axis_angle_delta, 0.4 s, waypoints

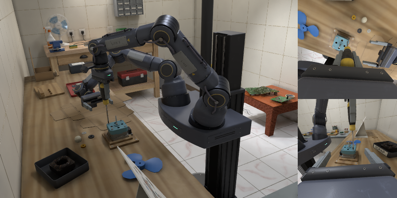R 469 -198 131, -26 96 -7, 97 26 0, 110. L 467 -79 226, -1 0 -100, 32 -95 0, 29. Base. Camera 698 995 640, -36 -85 -38, -91 40 -5

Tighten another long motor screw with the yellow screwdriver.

right position: 0.0 0.0 0.0
left position: 0.1 -0.1 -0.1; rotation: -0.01 0.00 -1.00 56.1; gripper: 0.0
base: 0.0 0.0 0.0
